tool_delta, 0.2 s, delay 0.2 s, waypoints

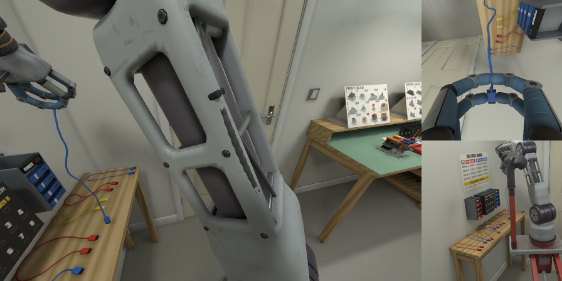R -429 128 420, -7 88 47, -99 0 -15, 0, tips 18 -6 132, 18 5 131, -18 13 130, -18 -15 130. Base. Camera 1414, 0 51 86, 100 0 0

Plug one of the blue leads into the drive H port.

R457537510487489481500t500525474i500464461m500463464r500538465 B500500501
